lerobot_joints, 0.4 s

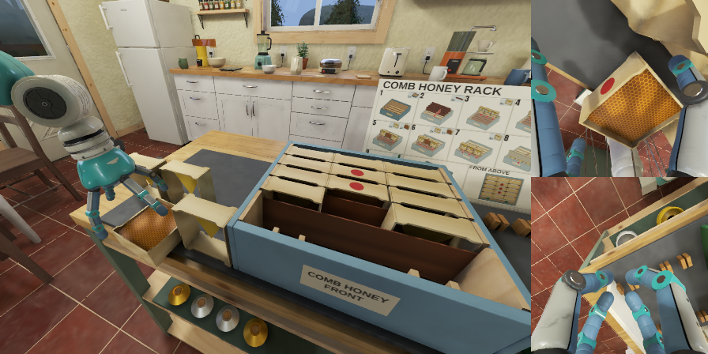R joints 53 100 -69 129 88 -69 21, 316 -424 213, 2 -2 -100, 92 38 1, 22, tips 0 -18 123, 18 0 123, 0 18 123, -18 0 123. L joints 25 91 -64 120 -103 44 39, 293 419 75, 8 -18 -98, 100 4 7, 126, tips 0 70 123, 93 0 111, 0 -69 123, -96 0 109. Torso joints 525. Base. Head 28 34. Camera 154 42 357, 73 39 -56, 48 -88 0
{"right_j1.pos": 53.3, "right_j2.pos": 100.2, "right_j3.pos": -68.6, "right_j4.pos": 129.2, "right_j5.pos": 87.7, "right_j6.pos": -68.7, "right_j7.pos": 21.4, "right_grip.pos": 18, "right_thumb_x.pos": 0.0, "right_thumb_y.pos": -17.7, "right_thumb_z.pos": 123.2, "right_index_x.pos": 18.0, "right_index_y.pos": 0.0, "right_index_z.pos": 122.9, "right_middle_x.pos": 0.0, "right_middle_y.pos": 17.9, "right_middle_z.pos": 123.2, "right_ring_x.pos": -18.0, "right_ring_y.pos": 0.0, "right_ring_z.pos": 123.5, "left_j1.pos": 25.1, "left_j2.pos": 91.5, "left_j3.pos": -63.7, "left_j4.pos": 119.9, "left_j5.pos": -103.3, "left_j6.pos": 44.1, "left_j7.pos": 39.5, "left_grip.pos": 100, "left_thumb_x.pos": 0.0, "left_thumb_y.pos": 69.7, "left_thumb_z.pos": 123.1, "left_index_x.pos": 93.2, "left_index_y.pos": 0.0, "left_index_z.pos": 111.2, "left_middle_x.pos": 0.0, "left_middle_y.pos": -69.3, "left_middle_z.pos": 123.4, "left_ring_x.pos": -96.0, "left_ring_y.pos": 0.0, "left_ring_z.pos": 108.8, "t1.pos": 525.2, "forward.pos": 0.0, "left.pos": 0.0, "turn_left.pos": 0.0, "pan.pos": 28.4, "tilt.pos": 34.3}

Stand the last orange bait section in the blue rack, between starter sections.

{"right_j1.pos": 53.2, "right_j2.pos": 100.2, "right_j3.pos": -68.6, "right_j4.pos": 129.2, "right_j5.pos": 87.6, "right_j6.pos": -68.6, "right_j7.pos": 21.4, "right_grip.pos": 17, "right_thumb_x.pos": 0.0, "right_thumb_y.pos": -18.5, "right_thumb_z.pos": 122.8, "right_index_x.pos": 18.6, "right_index_y.pos": 0.0, "right_index_z.pos": 122.8, "right_middle_x.pos": 0.0, "right_middle_y.pos": 17.8, "right_middle_z.pos": 123.3, "right_ring_x.pos": -18.0, "right_ring_y.pos": 0.0, "right_ring_z.pos": 123.5, "left_j1.pos": 23.1, "left_j2.pos": 87.1, "left_j3.pos": -64.5, "left_j4.pos": 116.1, "left_j5.pos": -107.0, "left_j6.pos": 42.9, "left_j7.pos": 39.8, "left_grip.pos": 100, "left_thumb_x.pos": 0.0, "left_thumb_y.pos": 69.9, "left_thumb_z.pos": 123.0, "left_index_x.pos": 96.2, "left_index_y.pos": 0.0, "left_index_z.pos": 108.5, "left_middle_x.pos": 0.0, "left_middle_y.pos": -69.9, "left_middle_z.pos": 123.2, "left_ring_x.pos": -96.2, "left_ring_y.pos": 0.0, "left_ring_z.pos": 108.9, "t1.pos": 525.8, "forward.pos": -0.1, "left.pos": 0.0, "turn_left.pos": 0.0, "pan.pos": 28.5, "tilt.pos": 34.3}
